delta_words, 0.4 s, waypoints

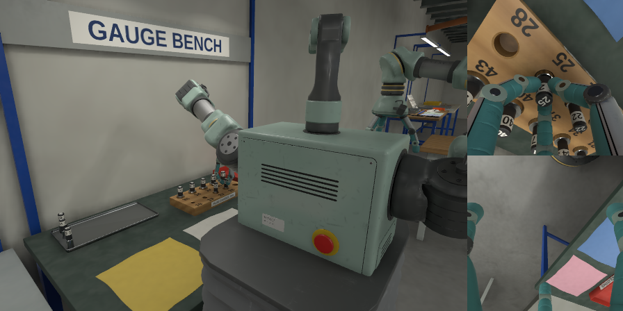R 466 191 832, 0 100 0, -75 0 66, 142, tips 0 -82 147, 71 41 147, -71 41 147. L -34 444 1185, -2 100 0, 56 1 -83, 12, tips 0 12 146, 12 -7 146, -13 -8 146. Base. Camera 1372, 0 26 97, 100 0 0

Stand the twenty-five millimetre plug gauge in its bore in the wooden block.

R right 0 tipaway 0 L right 0 open 5t500503501i503499500m497499500 B500500500
